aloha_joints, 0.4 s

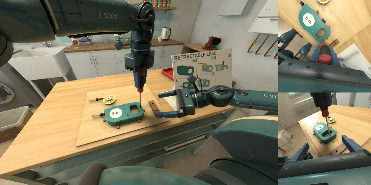R joints 63 109 -80 140 -27 22 -77, 337 -226 109, 51 77 -38, 83 -56 -1, 110. L joints 125 -18 -106 57 -48 88 99, 408 -160 194, 0 0 -100, 49 -87 0, 29. Torso joints 310. Base. Camera 108 -32 400, 73 -30 -62, -38 -93 0
[2.187, -0.310, -1.846, 1.002, -0.832, 1.534, 1.722, 0.26, 1.104, 1.894, -1.395, 2.451, -0.465, 0.388, -1.344, 1.00, 0.310, 0.000, 0.000, 0.000]

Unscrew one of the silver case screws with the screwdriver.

[2.225, -0.327, -1.891, 0.979, -0.763, 1.530, 2.108, 0.00, 1.103, 1.894, -1.393, 2.452, -0.466, 0.388, -1.342, 1.00, 0.310, 0.000, 0.000, 0.000]
